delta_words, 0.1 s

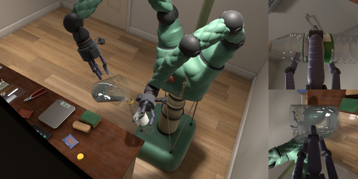R -83 686 741, 46 86 -20, -89 43 -17, 32. L 111 871 643, -27 -8 -96, 7 99 -10, 82. Camera 1034, 6 72 69, 100 -8 0

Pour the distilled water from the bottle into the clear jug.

R right 2 up 3 near 1 tipaway 0 close 32 L right 0 close 9
